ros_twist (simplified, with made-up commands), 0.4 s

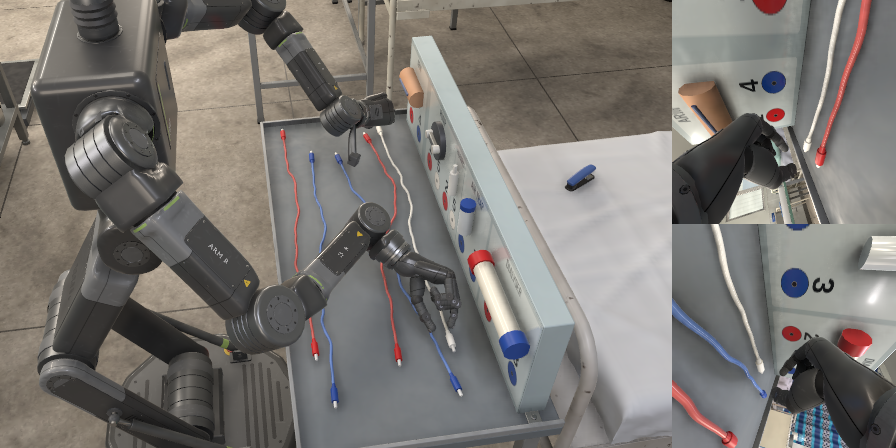R 512 -270 55, 4 -81 -59, 100 2 5, 10, tips 15 29 125, 15 64 125, 6 44 74, -10 40 66, -22 39 60. L 510 385 53, 1 81 -59, -100 -2 -5, 10, tips 15 -29 125, 15 -64 125, 6 -44 75, -10 -40 66, -22 -39 59. Base. Camera 221 -1033 1064, 9 72 -69, 99 -14 -1

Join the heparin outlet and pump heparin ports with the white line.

right_twist: {linear: {x: 0.004, y: 0.000, z: -0.008}, angular: {x: -0.01, y: 0.00, z: -0.01}}
right_gripper: {position: 0.010}
right_thumb: {thumb_x: 0.000, thumb_y: 0.000, thumb_z: 0.000}
right_index: {index_x: 0.000, index_y: 0.000, index_z: 0.000}
right_middle: {middle_x: 0.000, middle_y: 0.000, middle_z: 0.000}
right_ring: {ring_x: 0.000, ring_y: 0.000, ring_z: 0.000}
right_little: {little_x: 0.000, little_y: 0.000, little_z: 0.000}
left_twist: {linear: {x: 0.005, y: 0.005, z: -0.004}, angular: {x: 0.03, y: 0.00, z: 0.00}}
left_gripper: {position: 0.011}
left_thumb: {thumb_x: 0.000, thumb_y: 0.000, thumb_z: 0.000}
left_index: {index_x: 0.000, index_y: 0.000, index_z: 0.000}
left_middle: {middle_x: 0.000, middle_y: 0.000, middle_z: 0.000}
left_ring: {ring_x: 0.000, ring_y: 0.000, ring_z: 0.000}
left_little: {little_x: 0.000, little_y: 0.000, little_z: 0.000}
cmd_vel: {linear: {x: 0.000, y: 0.000}, angular: {z: 0.000}}
